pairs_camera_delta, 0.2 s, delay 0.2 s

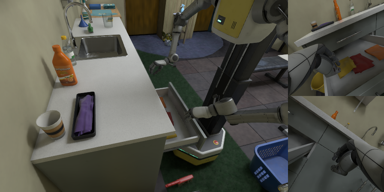R 83 -213 1366, -52 76 40, -80 -27 -53, 17, tips 16 34 134, 25 67 136, 7 67 135, -11 67 131. L 278 137 927, -27 53 81, 96 8 27, 4, tips 17 -41 134, 25 -61 135, 7 -60 135, -12 -61 131. Base. Camera 1505, 3 -75 -66

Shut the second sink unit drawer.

R: position x=+1 y=+0 z=+0 grip=+1 thumb thumb_x=+0 thumb_y=+0 thumb_z=+0 index index_x=+0 index_y=+0 index_z=+0 middle middle_x=+0 middle_y=+0 middle_z=+0 ring ring_x=+0 ring_y=+0 ring_z=+0 | L: position x=+53 y=-2 z=+8 rotation rx=-0.6 ry=-4.8 rz=+2.9 grip=+1 thumb thumb_x=+0 thumb_y=+0 thumb_z=+0 middle middle_x=+0 middle_y=+1 middle_z=+0 ring ring_x=+0 ring_y=-1 ring_z=+0 | base forward=+0 left=+0 turn_left=+0.0
